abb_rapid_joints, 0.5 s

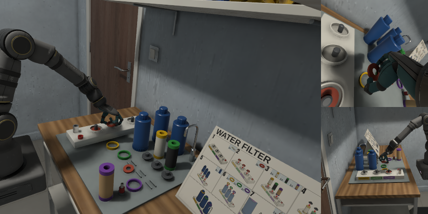R joints -33 16 -17 116 -47 36 93, 493 51 104, 1 0 -100, 76 -65 0, 26, tips 13 13 90, 13 65 91, 5 37 60. Torso joints 508. Base. Camera 66 -762 608, 61 69 -39, 78 -62 12
MoveAbsJ [-33.1,16.4,-17.2,115.6,-46.6,36.5,93.3], vmax, fine, tool0;
g_MoveTo 25.6;
Set_thumb [13.3,12.9,90.5];
Set_index [13.4,65.5,90.9];
Set_middle [5.2,36.7,60.4];
Set_torso [508.3];
Set_base [0.0,0.0,0.0];

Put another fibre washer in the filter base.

MoveAbsJ [-32.9,16.3,-17.3,115.7,-46.5,36.3,93.1], vmax, fine, tool0;
g_MoveTo 24.4;
Set_thumb [12.8,12.9,90.6];
Set_index [12.8,64.5,90.8];
Set_middle [5.2,36.7,60.2];
Set_base [0.2,43.3,0.0];
